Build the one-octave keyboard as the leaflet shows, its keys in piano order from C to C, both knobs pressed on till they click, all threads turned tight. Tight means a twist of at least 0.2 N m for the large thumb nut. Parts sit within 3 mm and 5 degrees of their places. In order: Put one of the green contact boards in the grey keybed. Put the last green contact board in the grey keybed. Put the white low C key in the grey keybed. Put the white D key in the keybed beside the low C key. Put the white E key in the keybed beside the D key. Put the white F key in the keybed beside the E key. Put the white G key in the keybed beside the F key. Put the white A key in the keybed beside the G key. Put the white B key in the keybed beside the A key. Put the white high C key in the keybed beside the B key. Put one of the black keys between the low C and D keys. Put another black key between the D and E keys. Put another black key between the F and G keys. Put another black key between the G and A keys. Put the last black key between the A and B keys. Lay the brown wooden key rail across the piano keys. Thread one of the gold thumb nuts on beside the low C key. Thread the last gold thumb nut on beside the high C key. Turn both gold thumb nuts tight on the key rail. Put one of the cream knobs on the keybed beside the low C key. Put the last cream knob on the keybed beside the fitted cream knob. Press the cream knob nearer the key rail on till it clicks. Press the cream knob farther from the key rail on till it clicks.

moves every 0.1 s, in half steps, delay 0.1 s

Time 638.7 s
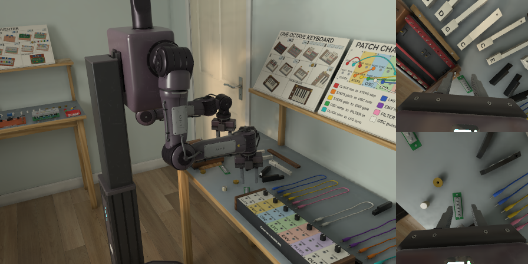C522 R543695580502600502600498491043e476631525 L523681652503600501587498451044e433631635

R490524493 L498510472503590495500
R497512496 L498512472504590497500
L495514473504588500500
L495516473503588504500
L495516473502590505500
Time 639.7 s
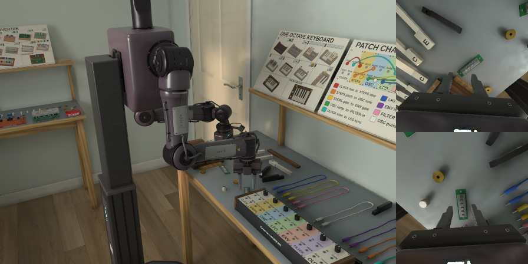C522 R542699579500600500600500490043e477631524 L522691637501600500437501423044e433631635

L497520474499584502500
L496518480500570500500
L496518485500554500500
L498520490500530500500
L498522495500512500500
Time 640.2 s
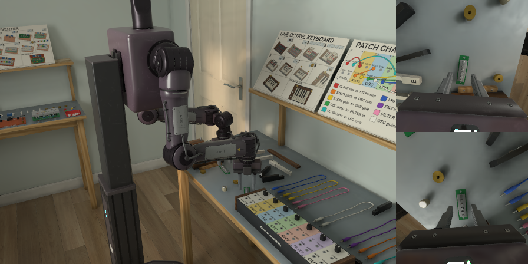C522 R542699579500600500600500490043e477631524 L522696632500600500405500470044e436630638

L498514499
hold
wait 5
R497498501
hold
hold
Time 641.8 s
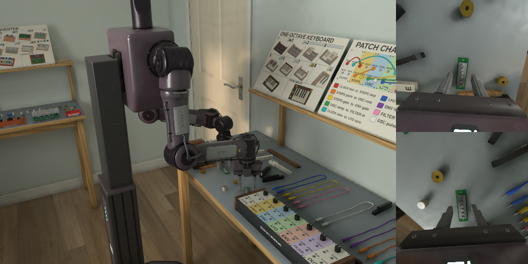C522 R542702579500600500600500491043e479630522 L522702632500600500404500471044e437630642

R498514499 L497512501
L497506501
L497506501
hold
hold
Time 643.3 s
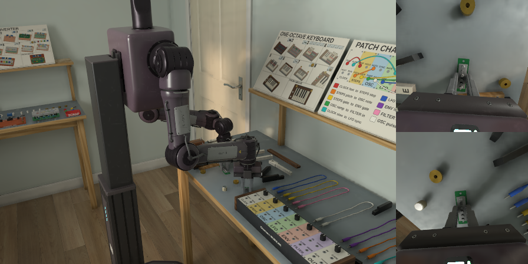C522 R542703579500600500600500491019e479630522 L522703632500600500404500471019e437630643

R490448493 L493442505
R482436482502498496500 L485424517
R468440462502498496500 L468428547500496500500
R458452446502496496500 L452444575500492500500
R464468456502496496500 L438472594499490502500
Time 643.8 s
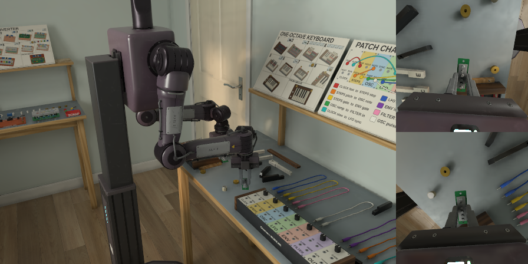C522 R538689575502600502600498492019e467630527 L519688637501600500405501470019e433631632

R477480471502498496500 L430496606501490503500
R489490486 L433510610502490501500
L435512610502490501500
L435512604500490500500
L440512591500490500500
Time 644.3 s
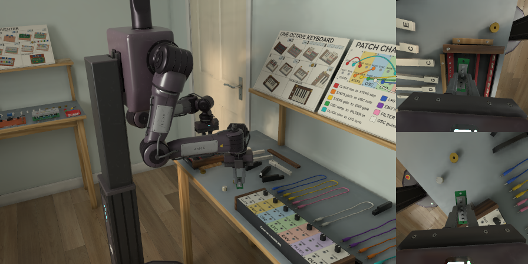C522 R533684568504600503600496494019e457628527 L499686669500600499408500460019e428631626

L458518564
L474526539502496501500
L487532518
L494530504
L498520499
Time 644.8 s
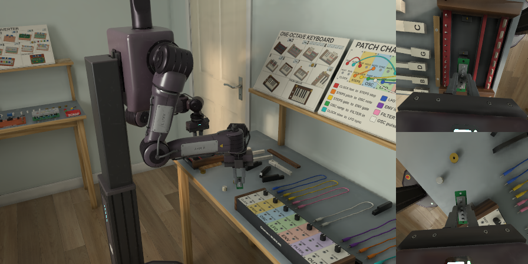C522 R533684568504600503600496494019e457628527 L491692682500600499410499456019e425631632

L501510498
L499504497
L499502497
hold
hold
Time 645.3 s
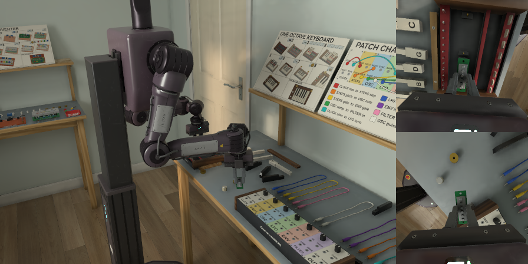C522 R533684568504600503600496494019e457628527 L491696682500600500410500456019e422631635

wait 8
L499500497
hold
hold
hold
L499502502
L499506502
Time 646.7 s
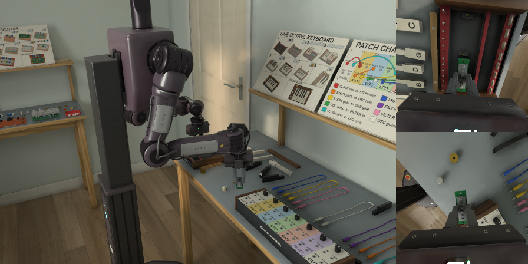C522 R533684568504600503600496494019e457628527 L491696682500600500410500456019e422631635

L499506502
L500506500
L498506499
L498506499
L498508499
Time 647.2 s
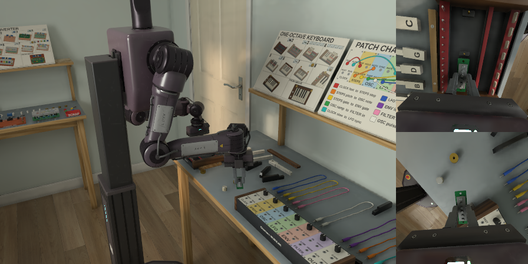C522 R533684568504600503600496494019e457628527 L491698682500600500410500456019e421631638

L499508497
hold
L498500499
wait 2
L498498499500500500510
L498498499500500500507
hold
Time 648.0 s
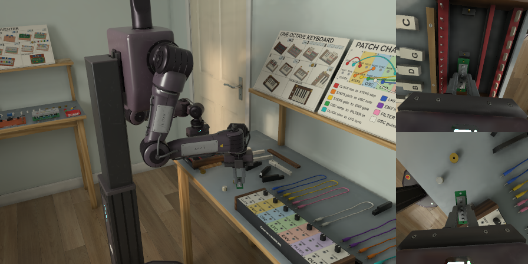C522 R533684568504600503600496494019e457628527 L491700682500600499410500456019e420631639

hold
hold
hold
hold
L499488497
L498474499
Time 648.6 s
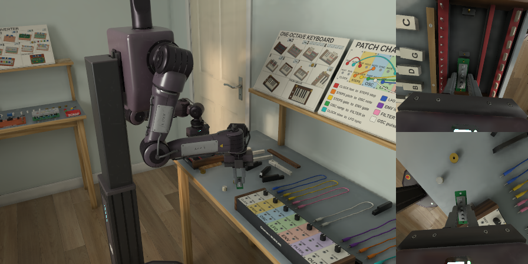C522 R533684568504600503600496494019e457628527 L491700682500600499410500456026e420631639

L502458501
L503450504500496500505
L511464514500482500500
L521486526500466500500
L532498543500450500500
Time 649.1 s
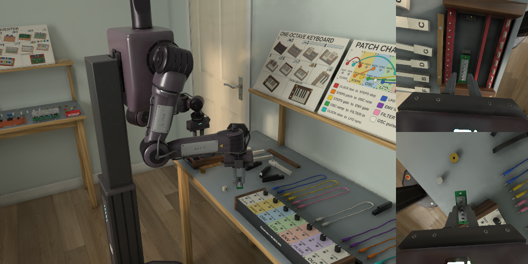C522 R533684567504600503600496494019e457628527 L493690684500600499415500447026e429631632

L541502558500436500500
L550504567502424501500
L554504571502418501500
L554504571501420498500
L551504565501424498500
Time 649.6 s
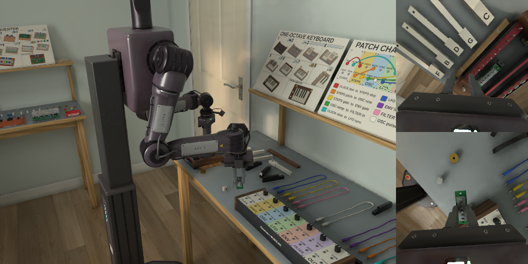C522 R533684568504600503600496494019e457628527 L506691702500600499467499406031e440628648

L541502553503436499500
L531500542503452499500
L521498526501468498500
L511498514500480500500
hold
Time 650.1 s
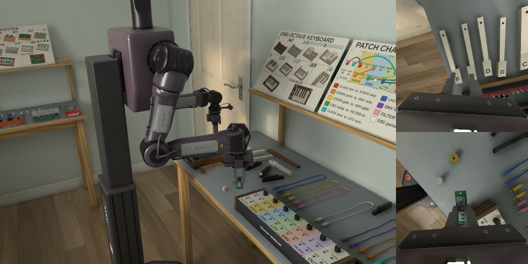C522 R533684568504600503600496494019e456628527 L515692714500600500513500401031e447625656

L500498500
hold
hold
B501503503
B503510512
R499498502 B505521525
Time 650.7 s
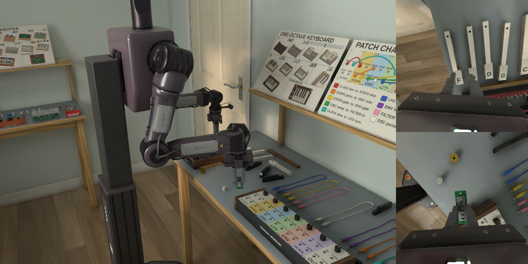C522 R533684568504600503600496494019e457628527 L515692715500600500517500401031e448624657

B507532538
B509542548
B510550556
R494498501498500499500 B511555562
B511557566
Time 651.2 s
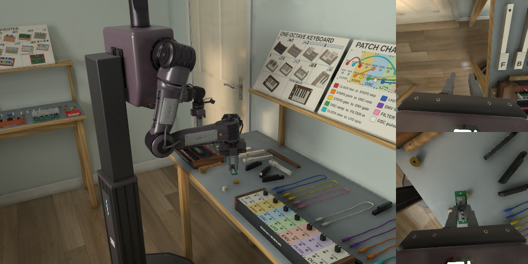C522 R526684607503600504599496512019e458628557 L483692749500600500534500406031e423624682

B511557567
B510555565
B510552560
B509545552
B508537543
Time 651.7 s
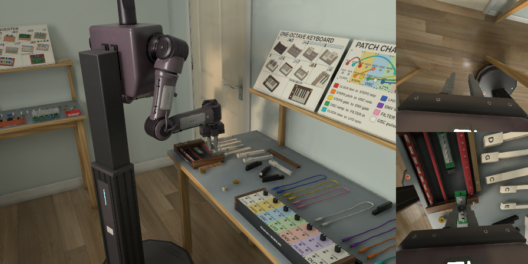C522 R505684658503600504593496536019e452628591 L428693784500600500556500417031e388624704

B506527532
R505500494 B504516520
hold
hold
hold
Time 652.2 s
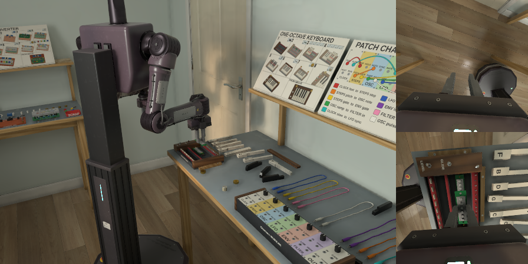C522 R495684674503600504590496544019e449628600 L408693793500600500563499422031e378624708

hold
hold
hold
hold
hold
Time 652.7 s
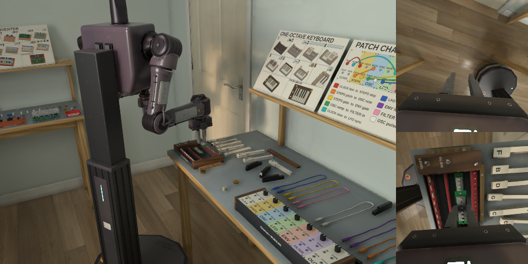C522 R495684673503600504590496544019e449628600 L409692792500600500563500422031e378624709

hold
R505504489
R510508479498500501500
R517514461497500502500
R521522449495500503500
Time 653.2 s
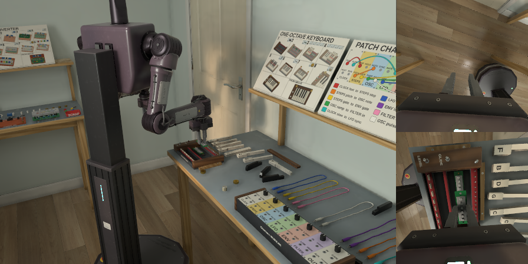C522 R497686670502600503590497544019e448628599 L409692792500600500563500422031e378624709

R520528452495500503500
R517530461
R511528478
R503524491
R501516497
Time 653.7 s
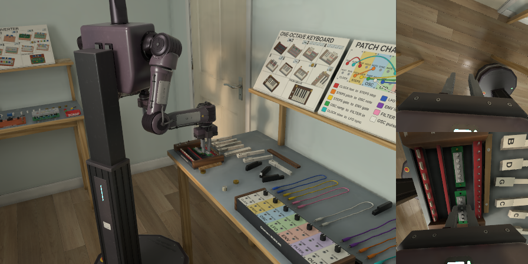C522 R501693661500600501590500544019e451627595 L409692792500600500563500422031e378624709

R499508498500500500500
R497504499
R497504499
L499498498
hold
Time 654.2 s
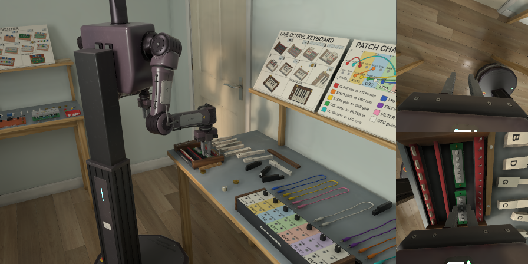C522 R501696661500600500590500544019e455627592 L409692792500600500563500422031e378624709

hold
hold
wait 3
R502504499
R502508499
R502508499
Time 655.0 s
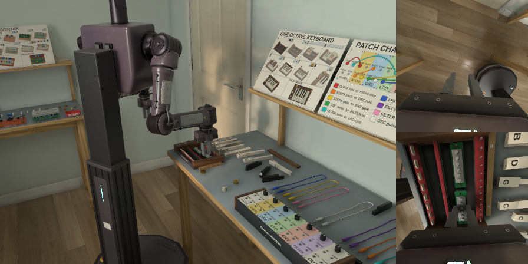C522 R501697661500600500590500544019e456627591 L409692792500600500563500422031e378624709

R499506498
R499506498
R499508498
R499508498
R501508497
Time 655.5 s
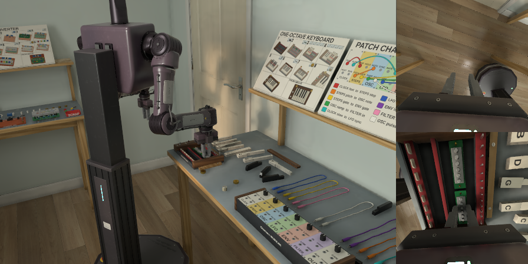C522 R501699661500600500590500544019e459626590 L409692792500600500563500422031e378624709

R501506497
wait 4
R499500498500500500510
R499500498500500500507
hold
hold
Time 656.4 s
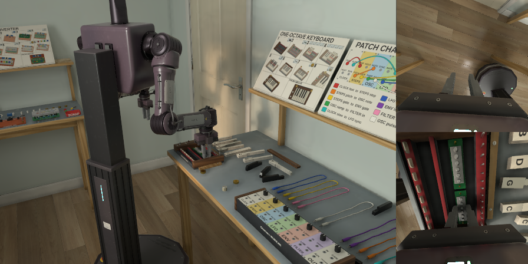C522 R501700661500600500590500544019e459626589 L409692792500600500563500422031e378624709

hold
hold
R501492497
R501480497
R497466499
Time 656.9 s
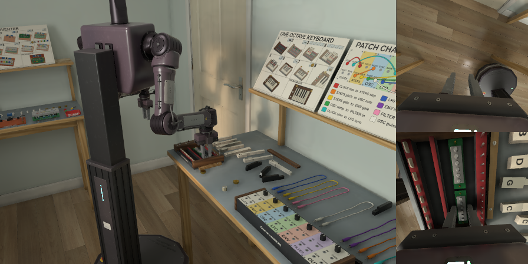C522 R502699661500600500590500544026e459626589 L409692792500600500563500422031e378624709

R498452501
R506456501500504500505
R516478501500514500500
R531494503498526501500
R551502506500540500500
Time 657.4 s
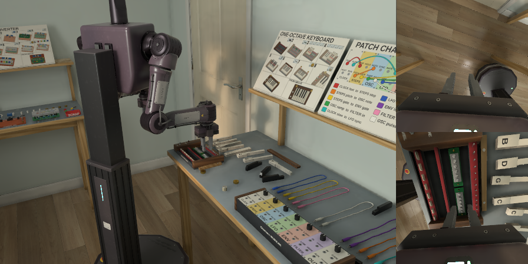C522 R503690661500600501592500539026e448628599 L408692793500600500563500422031e378624709

R570506513500558500500
R588506515499574498500
R599506517499582498500
R606506520500586500500
R610506519500590500500
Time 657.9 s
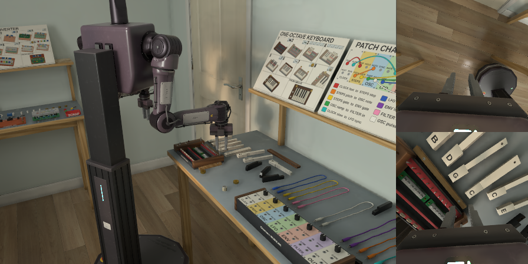C522 R523692665500600500598500481031e457631610 L409692793500600500563500422031e378624709

R609506517499592498500
R603506516499586498500
R593506516501578497500
R578506514501564497500
R558506511499548498500
